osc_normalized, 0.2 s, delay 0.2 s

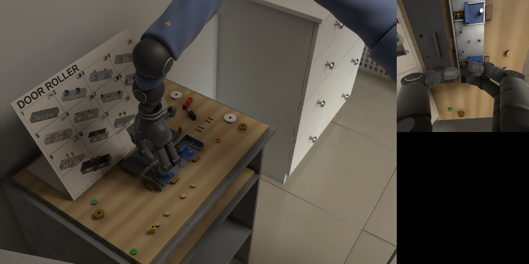R 507 -716 55, 1 0 -100, -13 99 0, 16, tips 0 -20 158, 15 19 160, -15 18 160. Base. Camera 956 56 1023, -44 -57 -69, -79 61 0

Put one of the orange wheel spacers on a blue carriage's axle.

[-0.254, -0.118, 0.063, -0.001, -0.002, -0.146, 0.78, 0.000, 0.000, 0.000, 0.000, 0.000, 0.000, 0.000, 0.000, 0.000, 0.000, 0.000, 0.000]
